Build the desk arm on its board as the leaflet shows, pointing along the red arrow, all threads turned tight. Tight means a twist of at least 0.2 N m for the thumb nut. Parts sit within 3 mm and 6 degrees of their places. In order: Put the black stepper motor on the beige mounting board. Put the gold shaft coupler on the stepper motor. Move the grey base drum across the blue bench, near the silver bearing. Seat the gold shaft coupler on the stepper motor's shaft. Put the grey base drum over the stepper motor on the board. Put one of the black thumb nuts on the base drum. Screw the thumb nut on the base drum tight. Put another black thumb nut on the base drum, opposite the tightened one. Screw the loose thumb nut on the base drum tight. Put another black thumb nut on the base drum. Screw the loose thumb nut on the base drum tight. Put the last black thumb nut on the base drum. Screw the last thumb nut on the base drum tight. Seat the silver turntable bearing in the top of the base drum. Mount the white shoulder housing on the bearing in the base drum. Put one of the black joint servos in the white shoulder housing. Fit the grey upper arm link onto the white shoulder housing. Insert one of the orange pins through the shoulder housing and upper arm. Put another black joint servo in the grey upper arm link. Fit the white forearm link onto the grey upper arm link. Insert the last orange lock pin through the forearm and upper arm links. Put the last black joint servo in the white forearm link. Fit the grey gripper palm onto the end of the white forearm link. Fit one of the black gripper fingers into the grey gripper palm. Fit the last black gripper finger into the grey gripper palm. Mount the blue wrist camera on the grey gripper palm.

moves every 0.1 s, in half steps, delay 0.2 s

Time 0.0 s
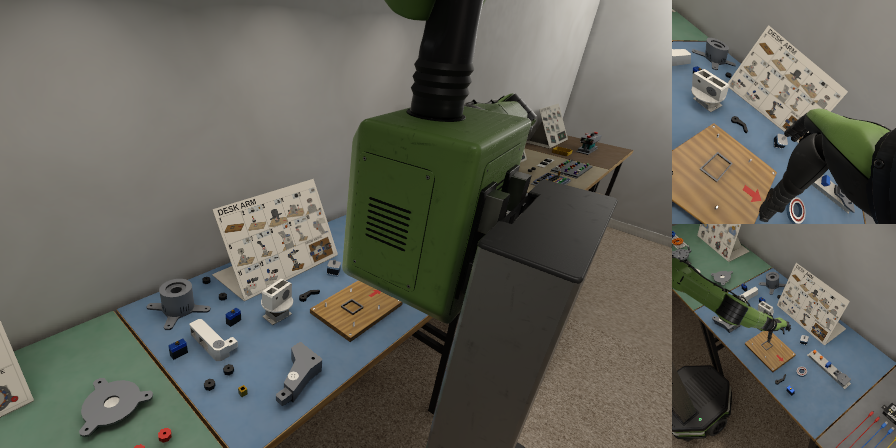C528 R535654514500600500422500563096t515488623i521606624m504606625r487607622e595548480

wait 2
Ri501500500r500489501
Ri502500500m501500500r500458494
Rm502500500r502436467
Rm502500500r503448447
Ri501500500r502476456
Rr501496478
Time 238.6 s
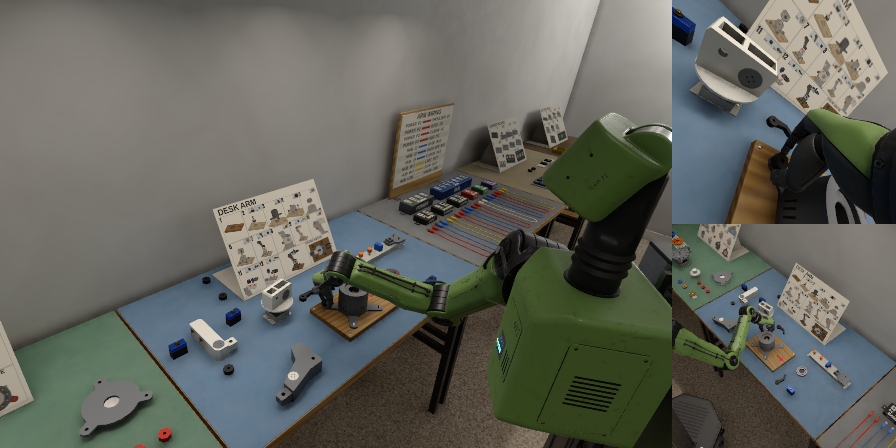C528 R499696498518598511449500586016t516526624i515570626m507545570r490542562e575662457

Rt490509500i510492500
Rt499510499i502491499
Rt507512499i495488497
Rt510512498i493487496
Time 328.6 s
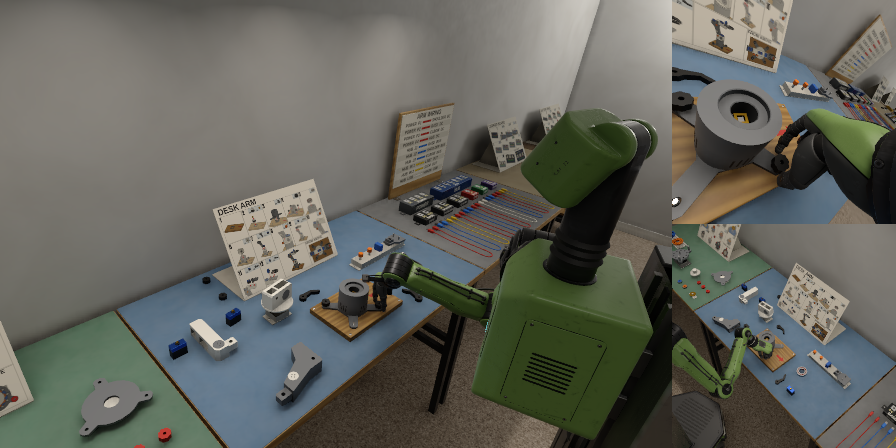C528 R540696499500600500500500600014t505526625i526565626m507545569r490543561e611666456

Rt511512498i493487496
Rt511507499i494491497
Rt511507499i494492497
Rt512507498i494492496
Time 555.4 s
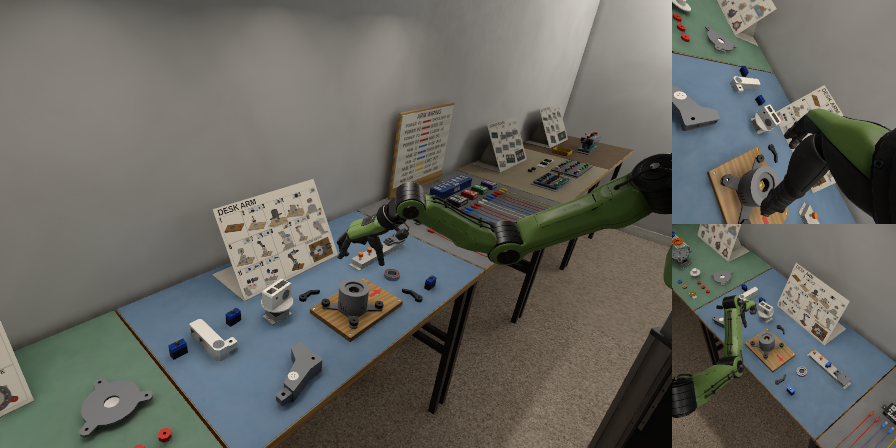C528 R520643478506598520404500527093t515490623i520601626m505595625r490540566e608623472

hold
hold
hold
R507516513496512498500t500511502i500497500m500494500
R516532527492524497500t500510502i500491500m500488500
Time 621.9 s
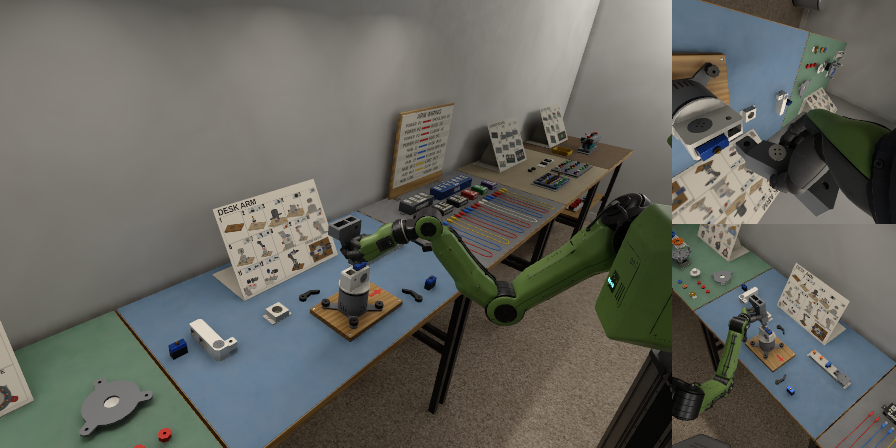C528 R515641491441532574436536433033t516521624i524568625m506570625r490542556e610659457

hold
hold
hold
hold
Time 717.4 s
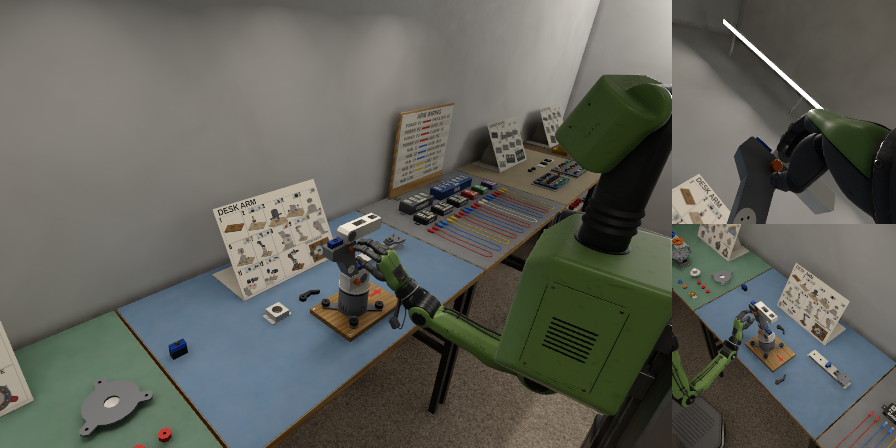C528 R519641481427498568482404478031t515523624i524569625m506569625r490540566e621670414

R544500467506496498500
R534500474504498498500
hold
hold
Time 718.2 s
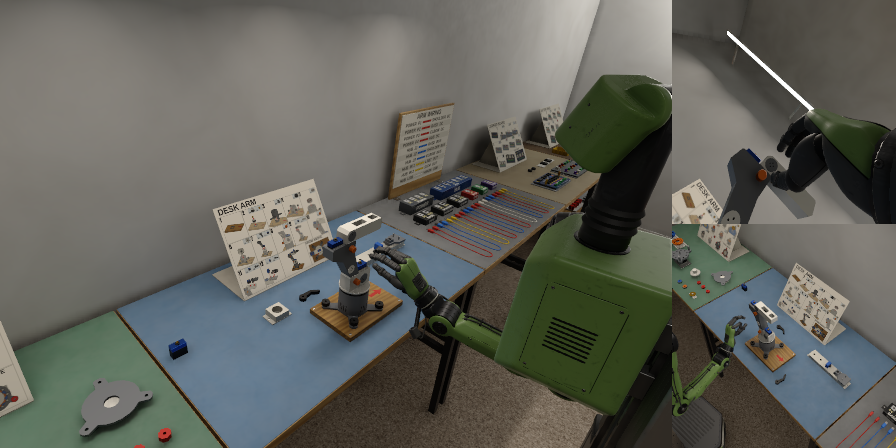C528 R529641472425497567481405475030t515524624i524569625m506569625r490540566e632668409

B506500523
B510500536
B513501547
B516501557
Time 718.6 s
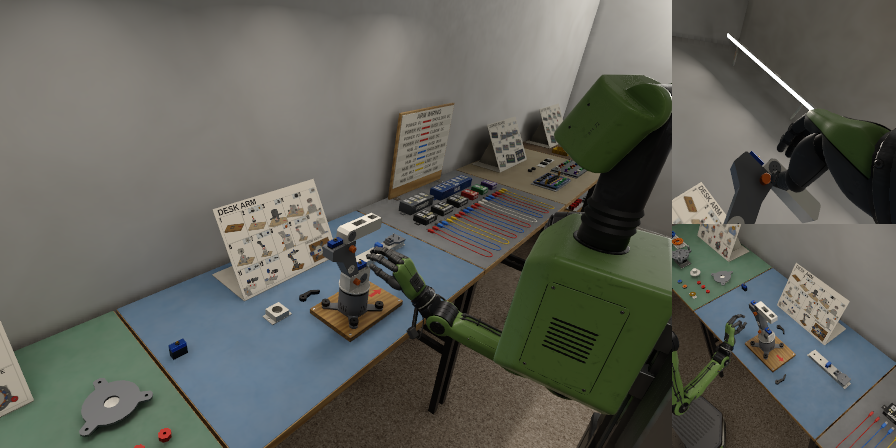C528 R528641471424497565482405474030t515524624i524569625m506569625r490540566e630668411

B518501565
B520501572
B522502578
R500500500500498500500 B523502582
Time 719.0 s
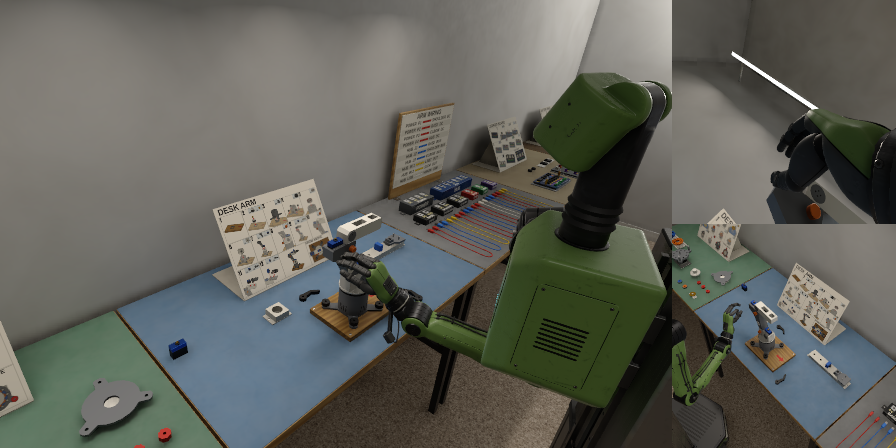C528 R508641463416497554485405472030t515524624i524569625m506569625r490540566e618668418

B523502582
B523502581
R500498498 B522502579
B521502574
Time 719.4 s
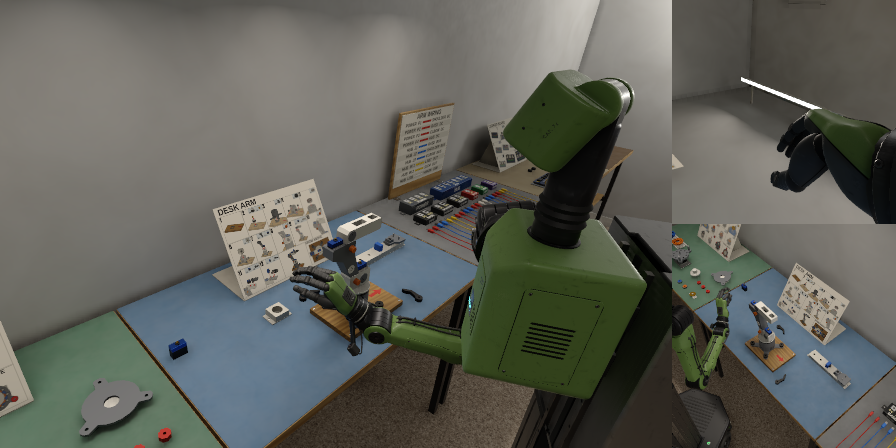C528 R478641441405497530493405469030t515524624i524569625m506569625r490540566e597667426

B519501569
B517501561
B514501552
B512501543
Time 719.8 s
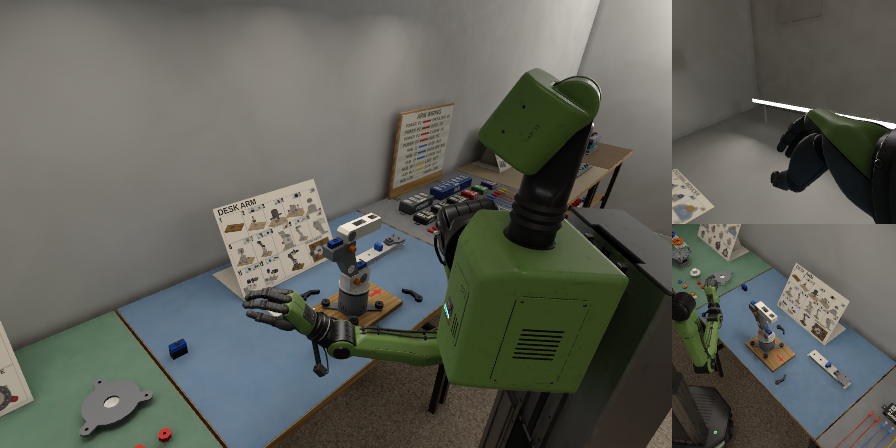C528 R459641420401497512499405469030t515524624i524569625m506569625r490540566e577668428

B508501531
R502500500 B505501518
hold
hold
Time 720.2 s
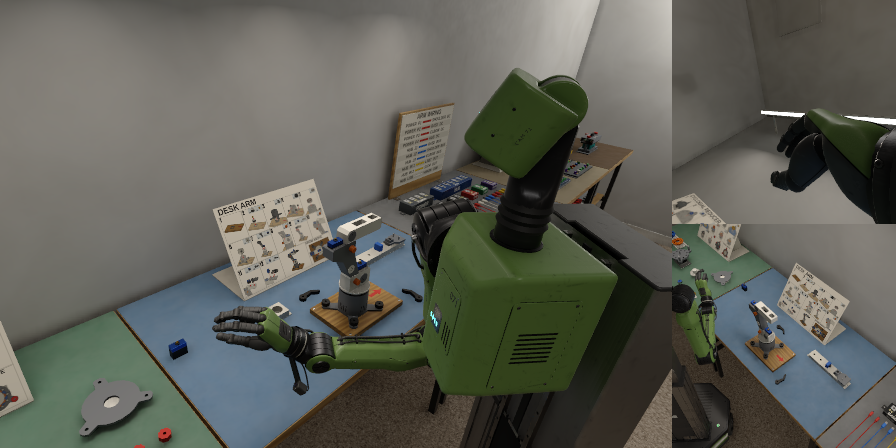C528 R447641401400497497504405469030t515524624i524569625m506569625r490540566e565668427

R502500500
hold
hold
R474516500497498488500t500497500i500503500m500503500 B500500500
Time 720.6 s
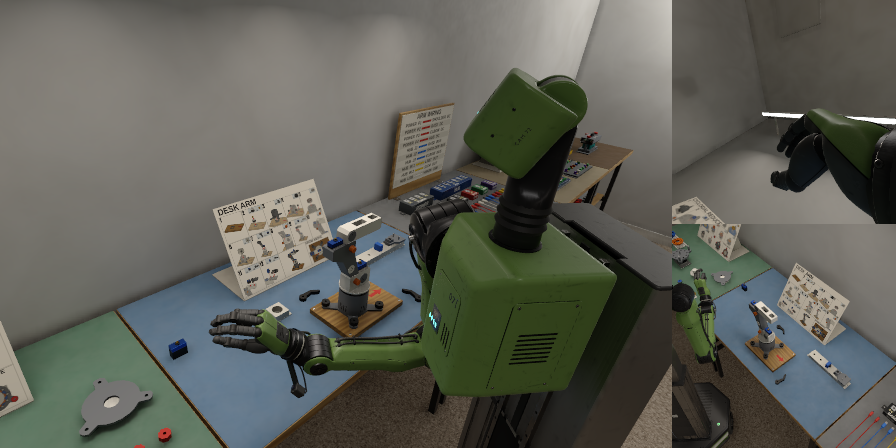C528 R447641400400497495504405469030t515524624i524569625m506569625r490540566e564668427

R448534502494494474500t500496500i500504500m500504500
R425548507491494461500
R419558511489496455500
R417564516487498451500
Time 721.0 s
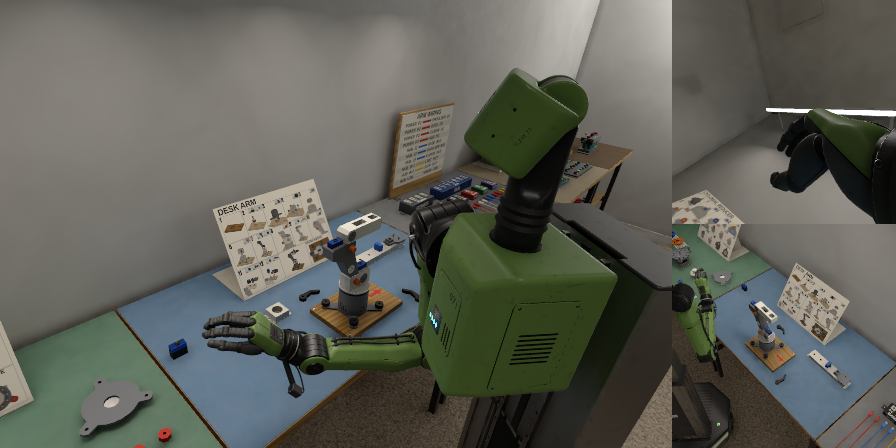C528 R442644400400505494497404471034t515522624i524571625m506572625r490540566e560668427

R420566525483502449500
R422564533482506447500
R423564539480510446500
R427562547478516444500
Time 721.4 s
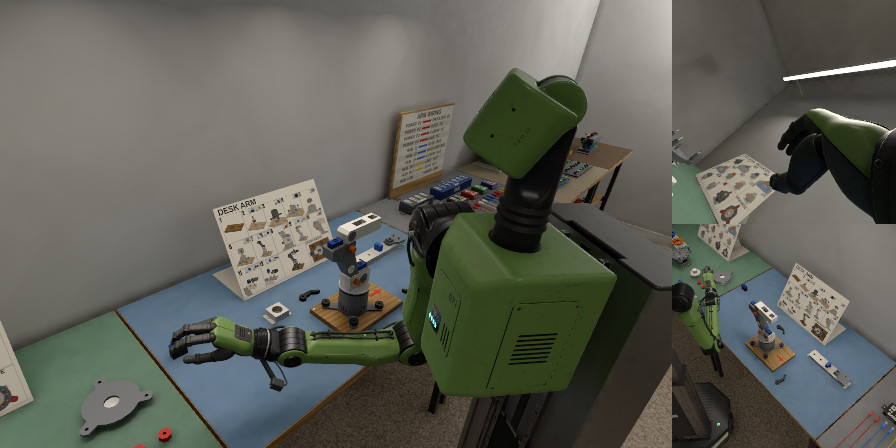C528 R425658404408537489466408479038t515520624i524573625m506573625r490540566e548668430

R432558556476522444500
R440550562476526446500
R447542567475532448500
R457534571475536450500
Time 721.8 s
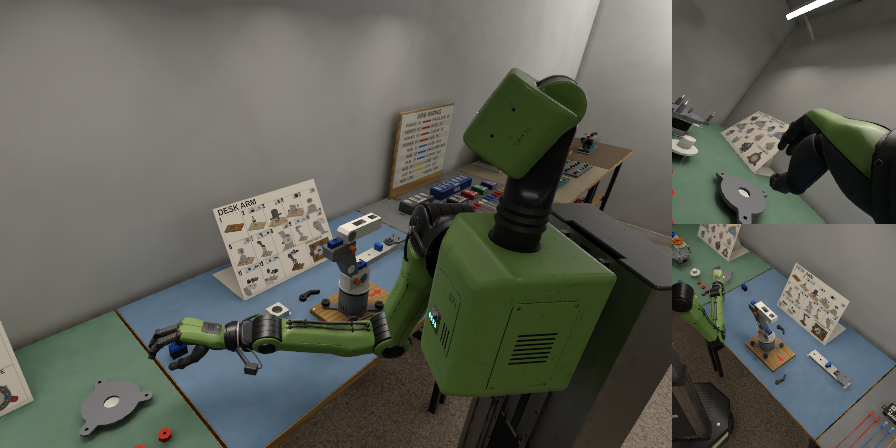C528 R411672413427567489433426498038t515520624i524573625m506573625r490540566e534666433

R467526576475540454500
R477518577477542458500
R485510577477544460500
R493504576478548462500
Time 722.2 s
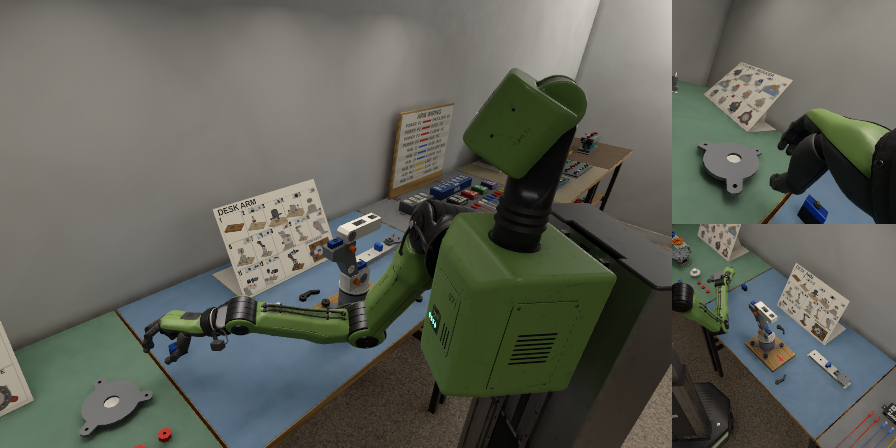C528 R403681427451587489415456528038t515520624i524573625m506573625r490540566e520662436

R501498572478550464500
R507490567482548469500
R510488557486542473500
R508490537491528483500
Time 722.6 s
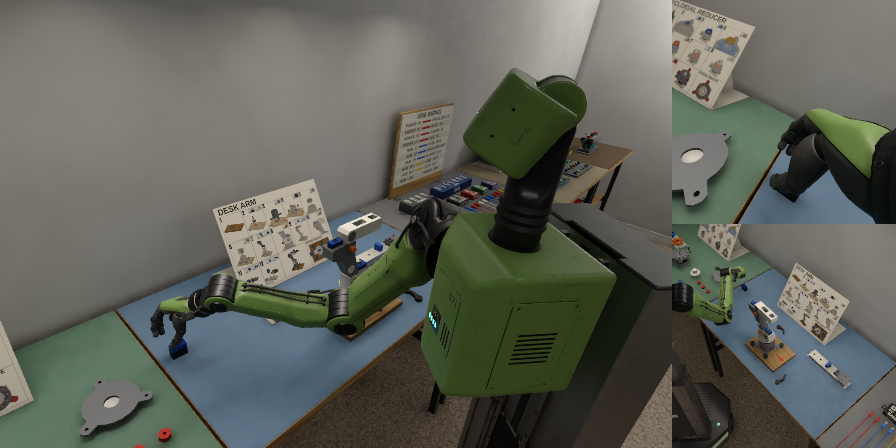C528 R402683442472595487422485561038t515520624i524573625m506573625r490540566e508655439

hold
hold
R502500502
hold
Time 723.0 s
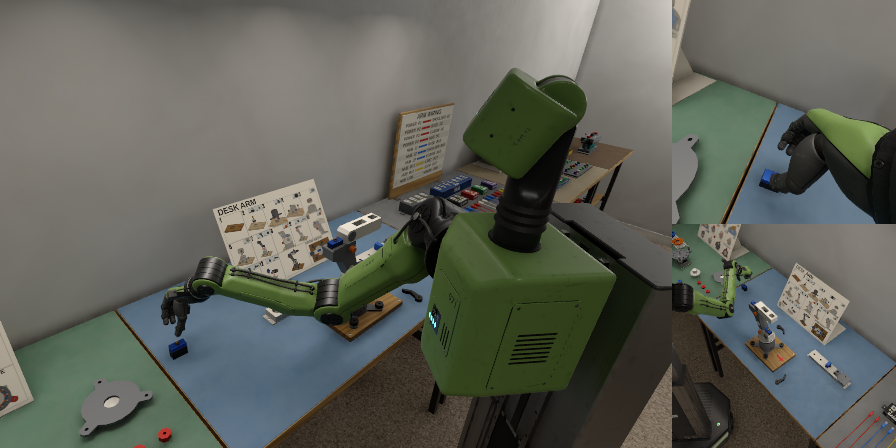C528 R404681449481597484436500577038t515520624i524573625m506573625r490540566e502651441

hold
hold
R502524500500498500500
R502550502500496500500
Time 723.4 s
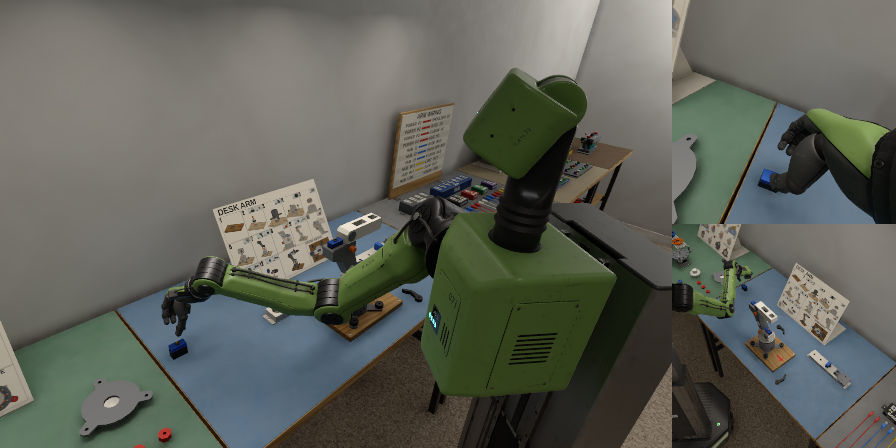C528 R404681450481597484436499576038t515520624i524573625m506573625r490540566e502651441

R504562502500494500500
R502556502
R502546500500496500500
R500534498
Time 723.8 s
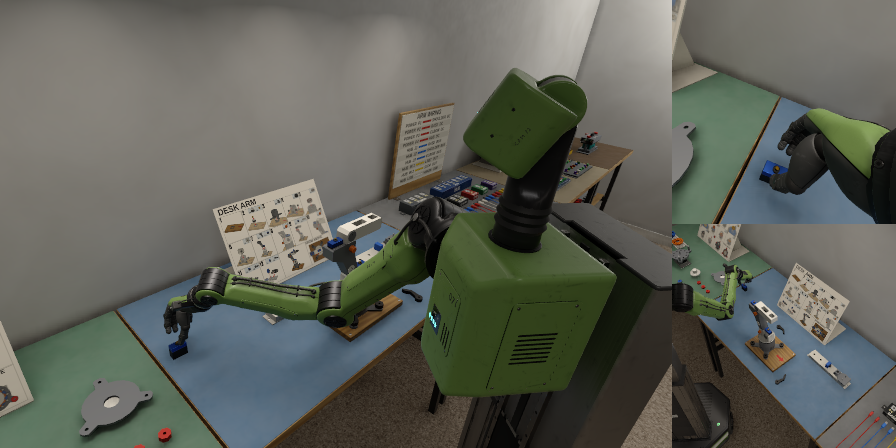C528 R404691450481597484433499575038t515520624i524573625m506573625r490540566e504652440

R500518500
hold
hold
hold
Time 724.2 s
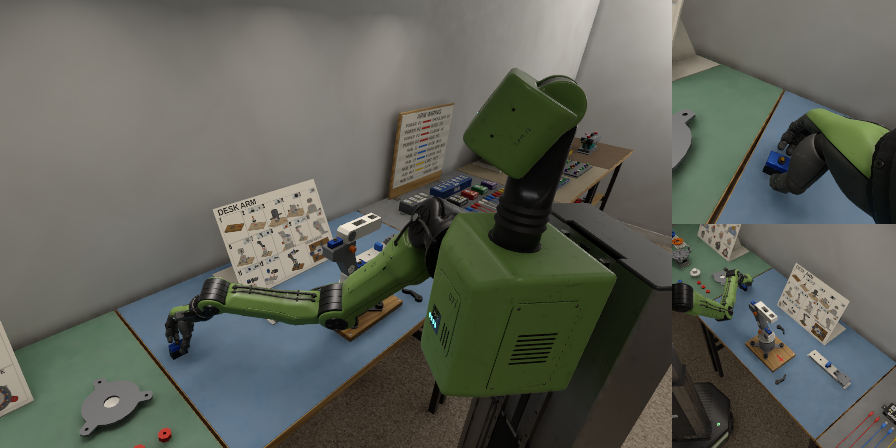C528 R404697450482597483432500574038t515520624i524573625m506573625r490540566e505653439

R500500498500500500500
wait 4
R500498500
hold
R498498500
hold
hold
hold
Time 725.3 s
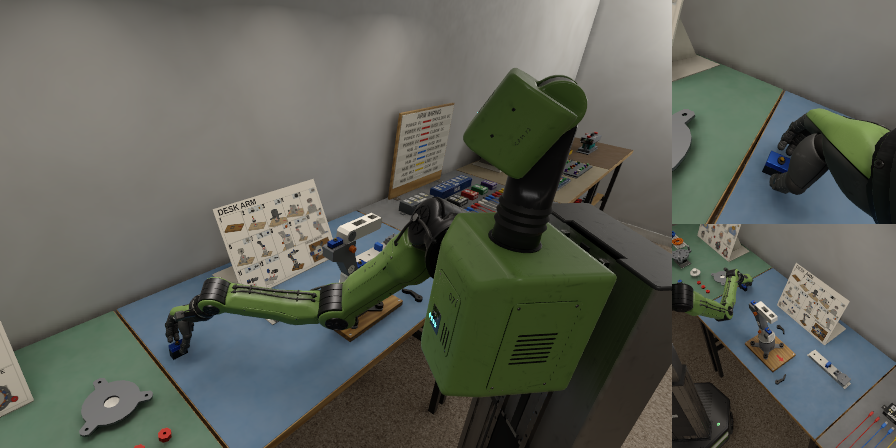C528 R404697450482597483432500574038t515520624i524573625m506573625r490540566e505653440

R500500498t500505500i500496500m500496500
Rt500506500m500495500
Rt500506500i500496500m500495500
Rt500505500i500496500m500495500
Rt500504500i500496500m500495500
Rt500504500i500496500m500495500
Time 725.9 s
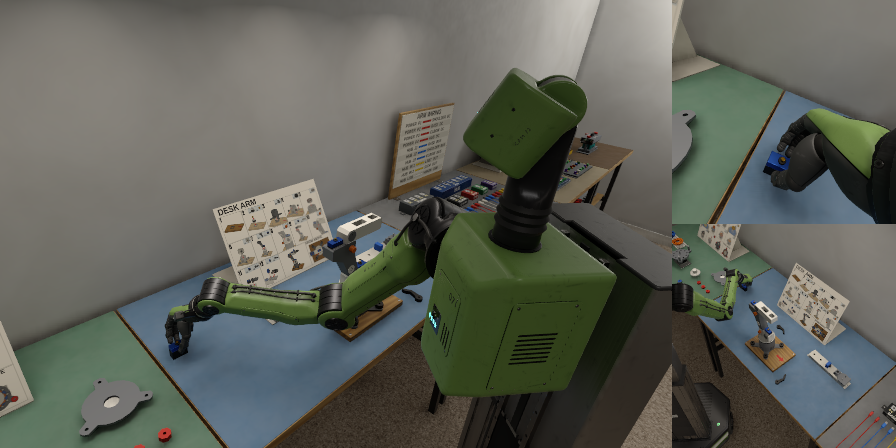C528 R404697450482597483432500574030t515525624i524570625m506570625r490540566e505653439

Rt500504500i500496500m500495500
Rt500504500i500496500m500495500
Rt500499500i500496500m500499500
Ri500495500
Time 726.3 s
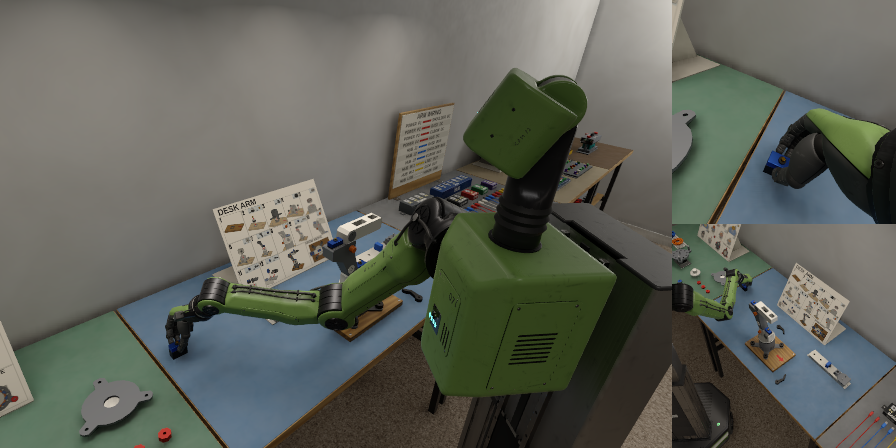C528 R404697450482597483432500574019t515530625i524564625m506564626r490540566e505653439

Rt500509498i499498499m500496498
Rt501518495i499496498m500492497r500500497
Rt502524492i498494497m500490496
Rt502521493i499491497r500500497
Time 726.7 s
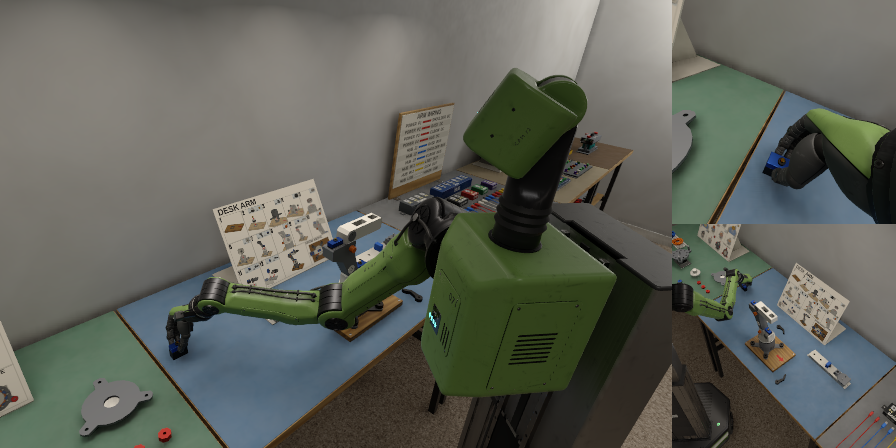C528 R404697450482597483432500574018t515529625i524561626m506562626r490540566e505653439

Rm499489495r500500497
Rt501519493
Rr500500497
R498496500
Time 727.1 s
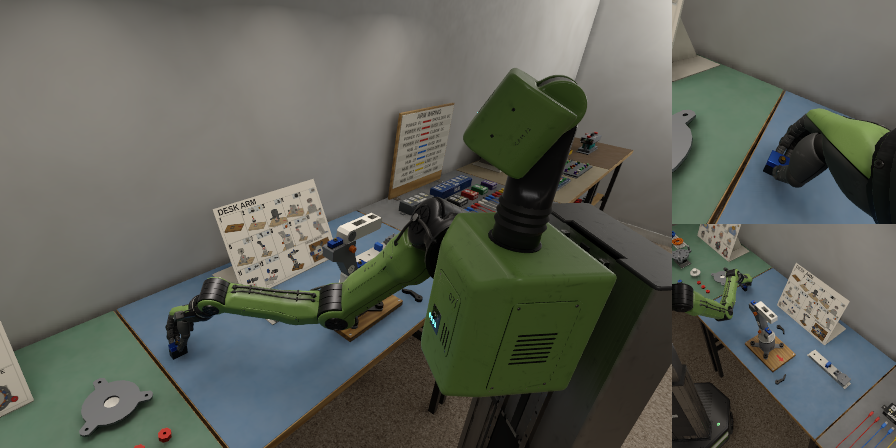C528 R404697450482597483432500574015t516532624i524562625m507562625r490540562e505653439

R496482500r500501497
R494462500500502500500
R484440499502502500500
R474422498r500501498
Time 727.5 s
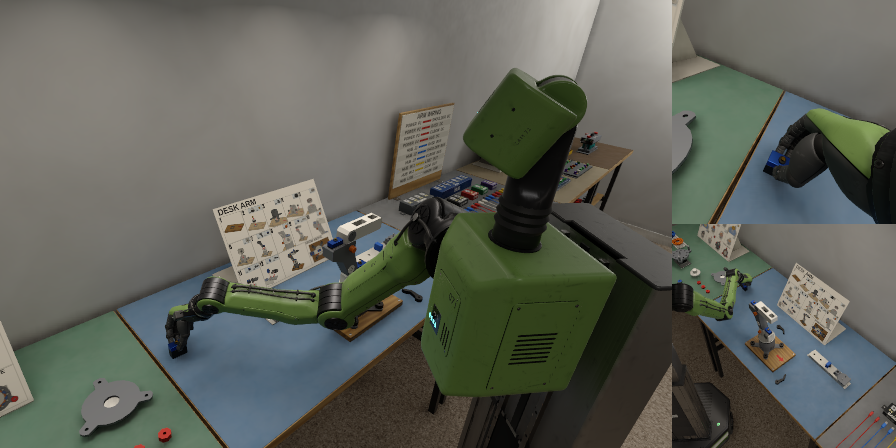C528 R404696450482597483432500574015t516532624i524562625m506562625r490540559e504653439

R466408498502500500500
R466400498502500500500
R470394500
R476392500502500500500
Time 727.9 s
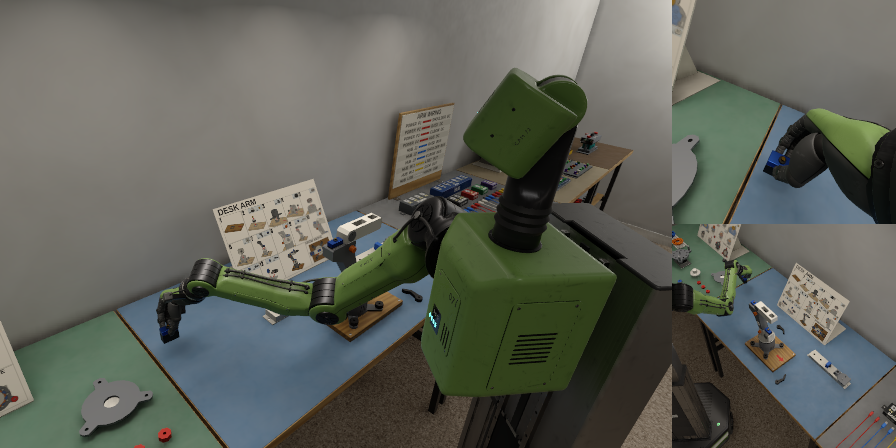C528 R399681450481597485433499574015t516532624i524562625m506562625r490542556e499648440

R480390499502498500500
R484390499
R488390499
R492390499
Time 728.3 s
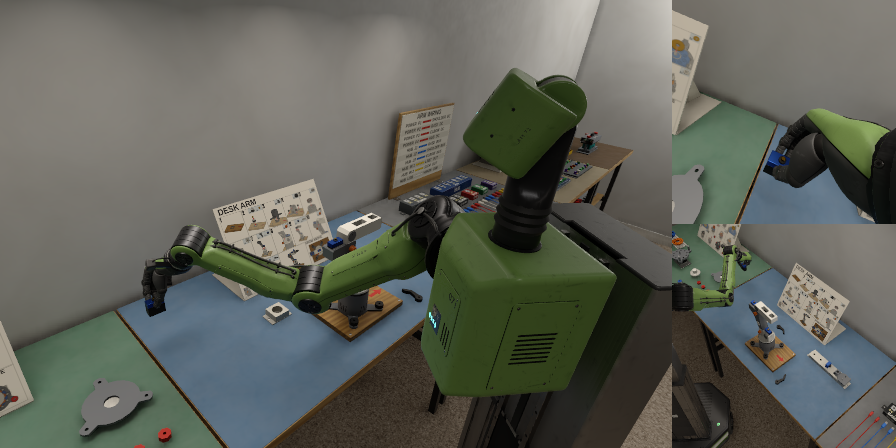C528 R394659450481597486433498574015t516532624i524562625m506562625r490542556e489640439

R498390500500498498500
R504390500
R508392499500498500500
R512398499500498500500
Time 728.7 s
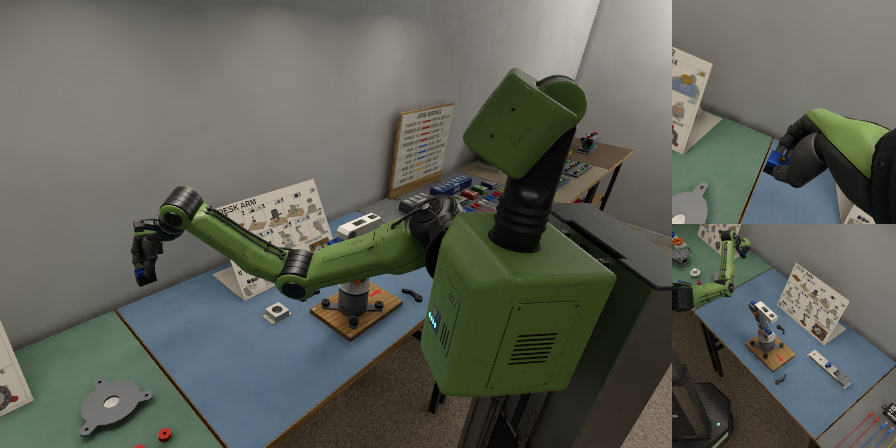C528 R392637450482597486432498573015t516532624i524562625m506562625r490542556e481630439

R514410499
R514430499500498500500
R508460499
hold
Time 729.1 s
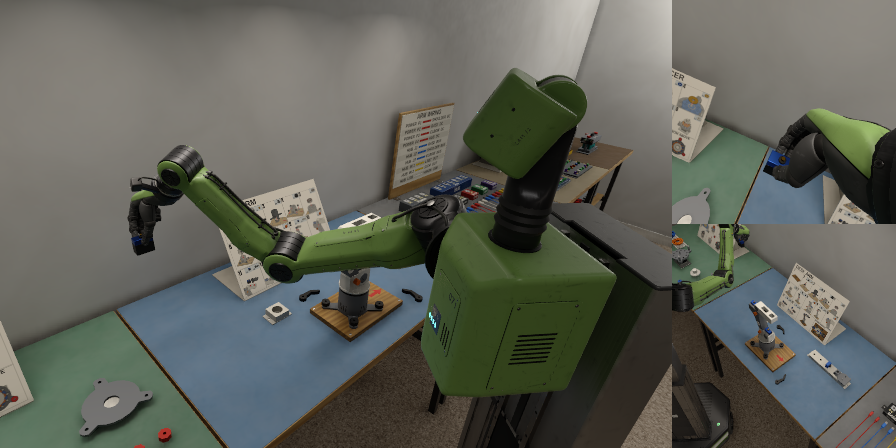C528 R394618450482597486431498573015t516532624i524562625m506562625r490542556e475619439

hold
hold
B498500501
B491500506
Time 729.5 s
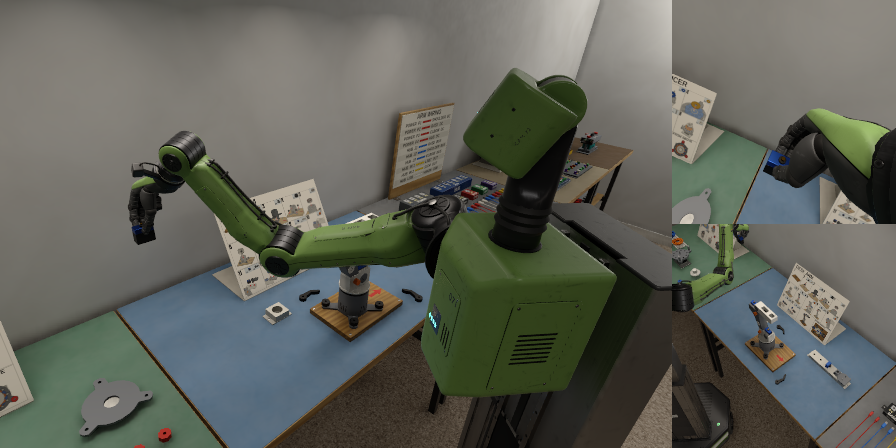C528 R395611450482597486431498572015t516532624i524562625m506562625r490542556e474617439

B480500512
R504496498500500500500 B469499520
B459499526
B451499531
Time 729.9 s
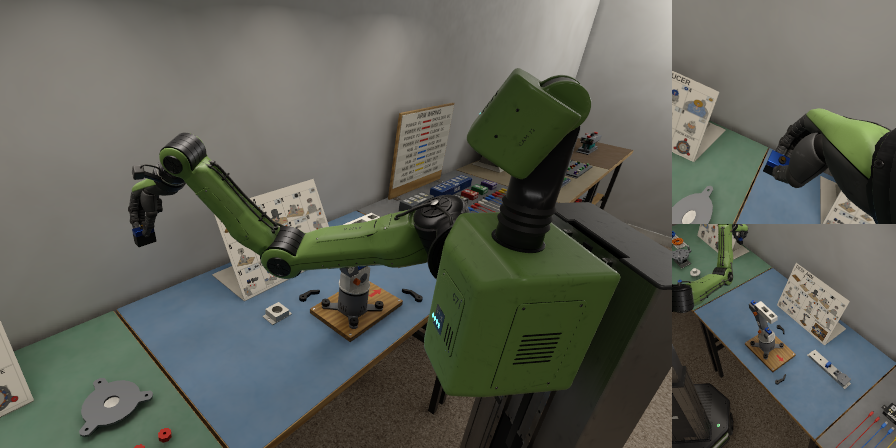C528 R397612448483597485430498571015t516532624i524562625m506562625r490542556e477617438

B443498534
R502498500 B437498540
B432497542
B429497543
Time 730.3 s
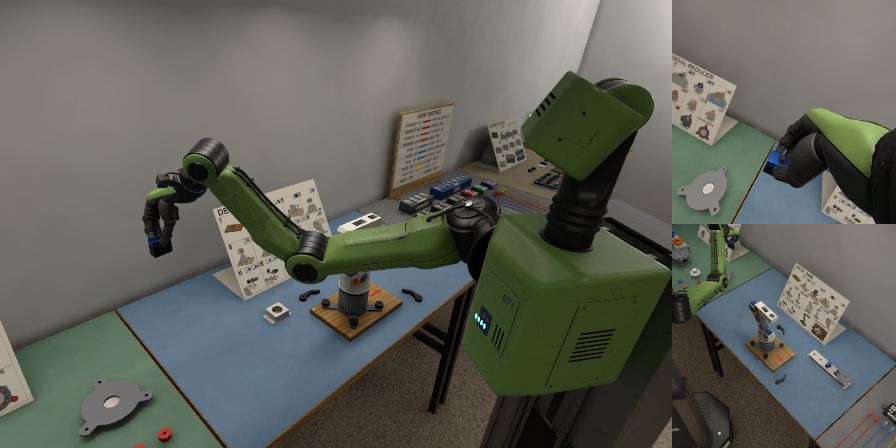C528 R411611436484597484424498565015t516532624i524562625m506562625r490542556e490616433

R502498498500500500500 B428497544
B428497542
B430497542
B433497540
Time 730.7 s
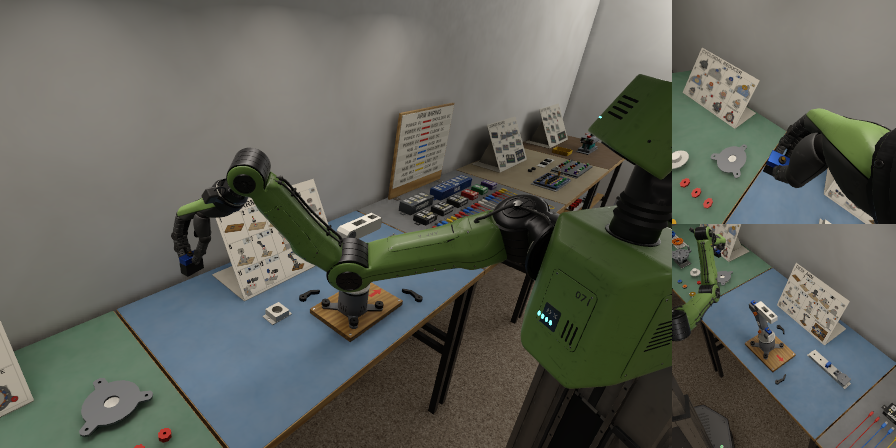C528 R433611421486597482416498555015t516532624i524562625m506562625r490542556e512616428

B439498537
R498500500 B445498532
B453499528
R496502500 B463499523
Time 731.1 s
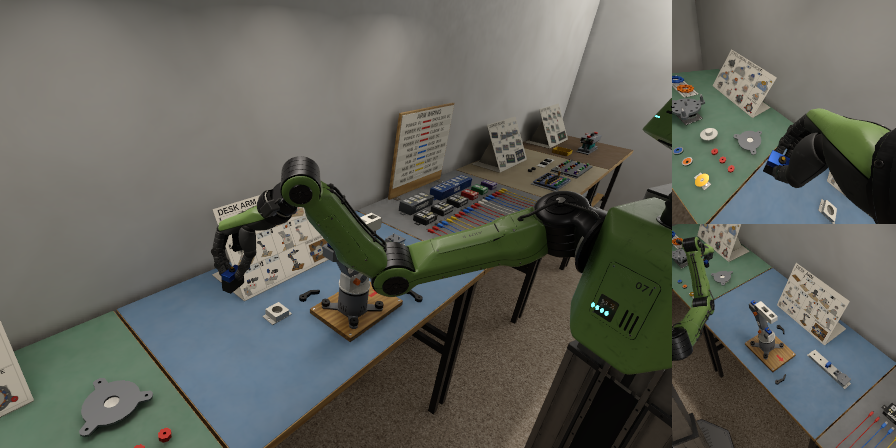C528 R453611411488597480411498546015t516532624i524562625m506562625r490542556e532616426

B474499516
R496502500 B484499510
B492500501
B490500488
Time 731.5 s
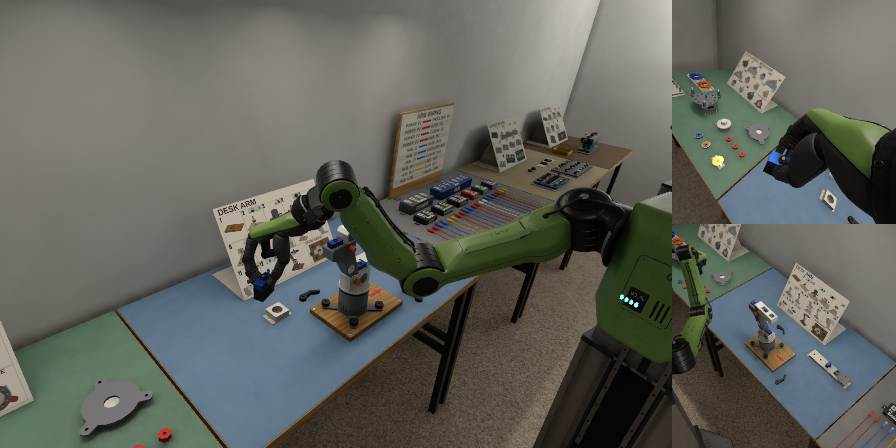C528 R469610405489597479408498538015t516532624i524562625m506562625r490542556e545616426

B479500473
R504498504 B465501456
R511492511 B453502440
B445503430
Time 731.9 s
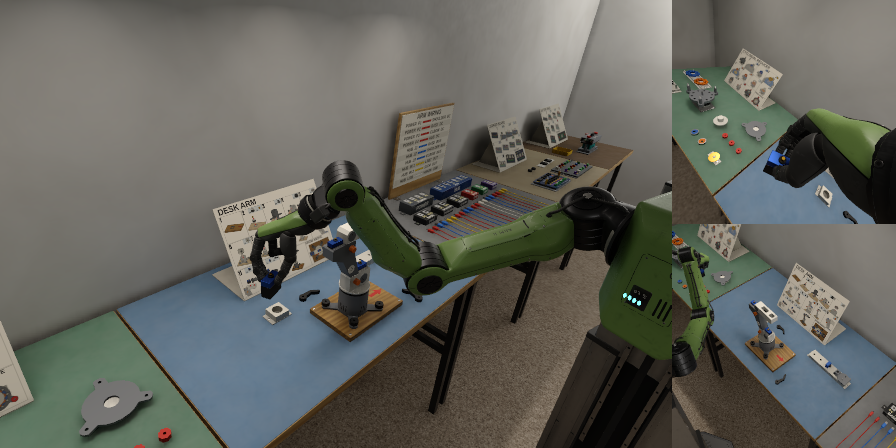C528 R471612409490597480408498540015t516532624i524562625m506562625r490542556e550616432

R506494502 B442504426
B442504426
R498498496500502500500 B446503432
R500500498 B453503443
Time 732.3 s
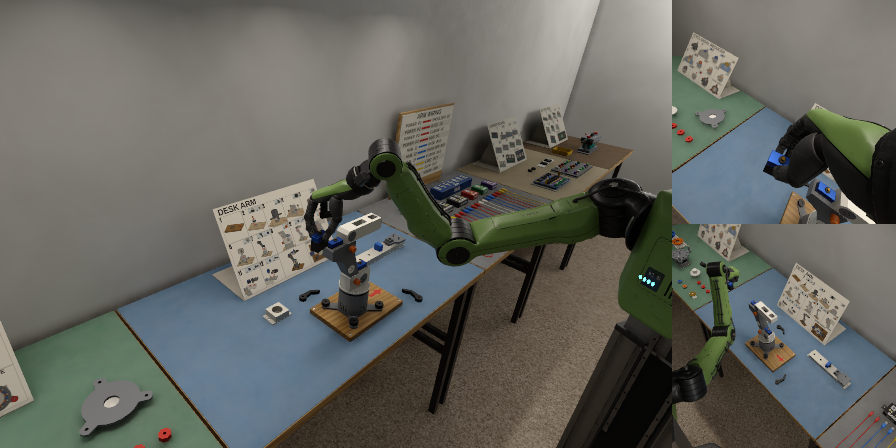C528 R497611457486597482418498557015t516532624i524562625m506562625r490542556e576616461

R500500498500500500500 B464502455
R496502496 B477501472
R492504493
R489506491
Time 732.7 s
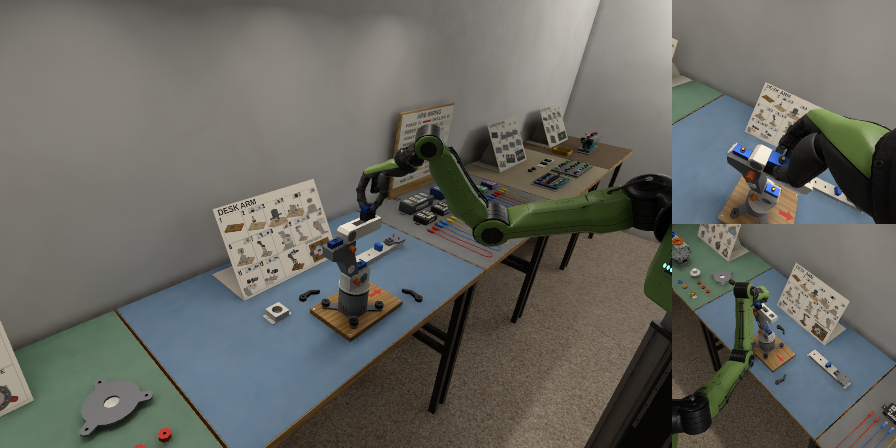C528 R526610493482597485429498571015t516532624i524562625m506562625r490542556e604616484

hold
hold
hold
R506496502
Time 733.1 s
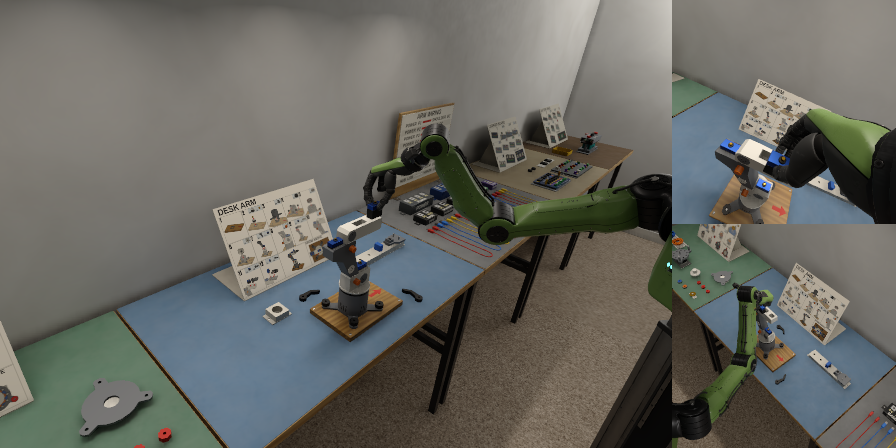C528 R528611495482597485430498571015t516532624i524562625m506562625r490542556e607616486

hold
hold
R480500507
R463502514498498500500
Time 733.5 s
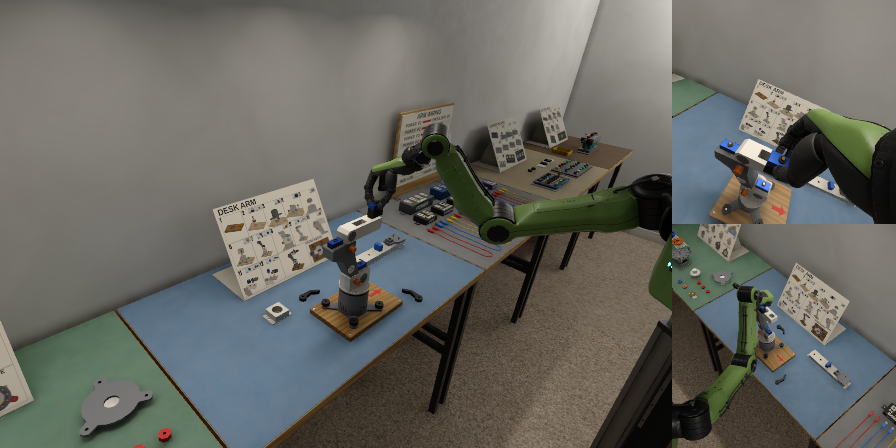C528 R528611495482597485430498571015t516532624i524562625m506562625r490542556e607616486

R455508515
R459518511498498502500
R474524506
R490526501500500500500
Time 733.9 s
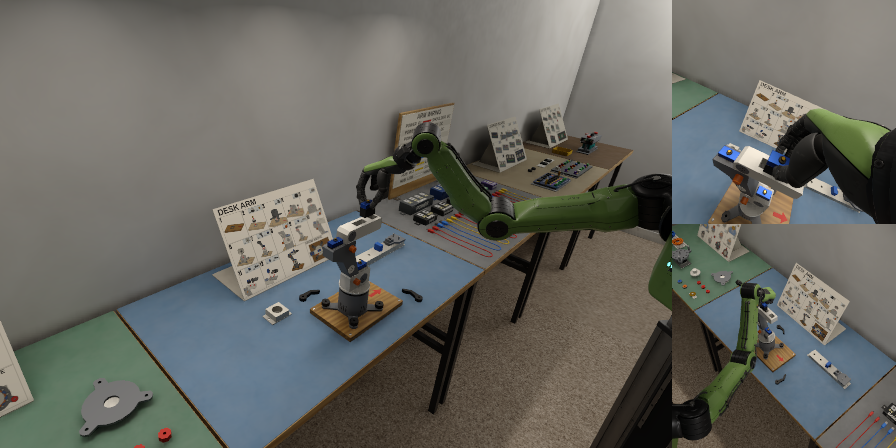C528 R522612498483597484429499571015t516532624i524562625m506562625r490542556e605612485

R500518500
R502506500
Rt501518494i498490497m500489495r500501500
hold
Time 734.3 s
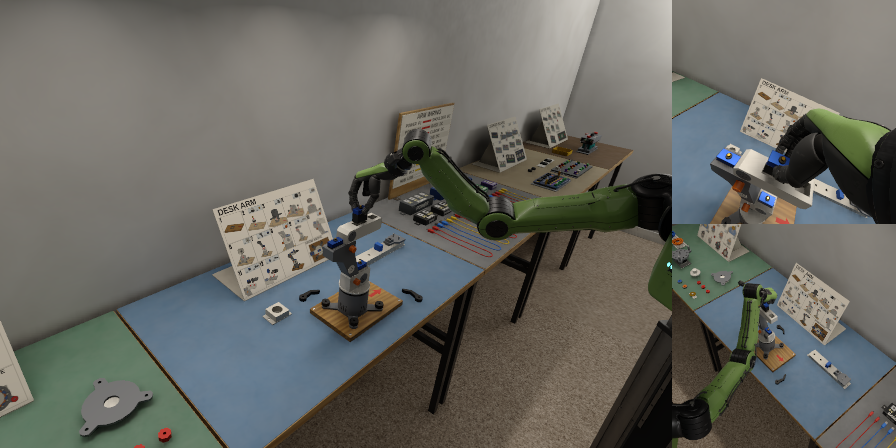C528 R519616498483597483429500570015t516532624i524562625m506562625r490542556e605613485

hold
hold
hold
hold
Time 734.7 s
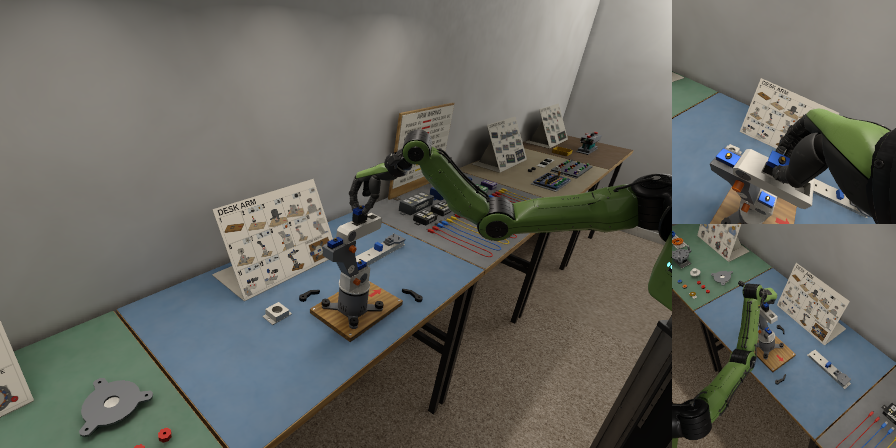C528 R519616499483597483429500571015t516532624i523562625m507562625r490543556e605613485

R502502498502500502500
R502506498
hold
R500504500
R500506500
R500506498
